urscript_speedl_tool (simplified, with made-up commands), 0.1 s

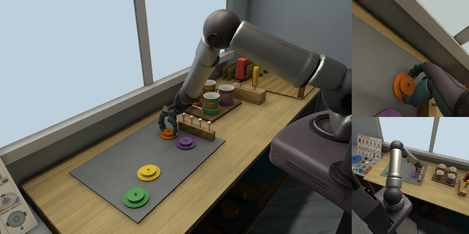R -64 615 969, 0 100 0, -71 0 70, 50, tips 15 14 124, 24 79 125, 6 78 125, -10 40 64, -21 39 58. Base. Camera 645, -3 49 87, 100 5 0

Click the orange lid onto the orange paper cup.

speedl(in_tool([-0.001, 0.000, -0.164, 0.00, 0.00, 0.00]), a=5)
rq_move(165)
set_thumb([0.000, 0.000, 0.000])
set_index([0.001, -0.017, -0.002])
set_middle([-0.002, -0.010, 0.000])
set_ring([0.000, 0.000, -0.013])
set_little([0.005, 0.004, -0.010])
set_base([0.000, 0.000, 0.00])
